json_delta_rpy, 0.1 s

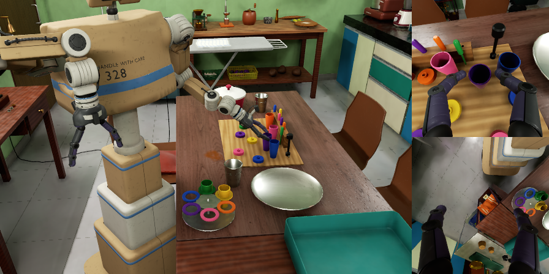R 309 -268 361, 0 0 -100, 0 100 0, 126, tips 0 -74 146, 0 74 147. L 270 561 90, 58 53 -62, 68 -74 0, 54, tips 0 36 146, 0 -35 146. Base. Camera 1178 -628 882, -65 59 -48, 68 74 -2

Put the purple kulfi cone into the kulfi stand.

{"left": {"position": {"x": -0.2, "y": 0.1, "z": -1.1}, "grip": 0.35}}
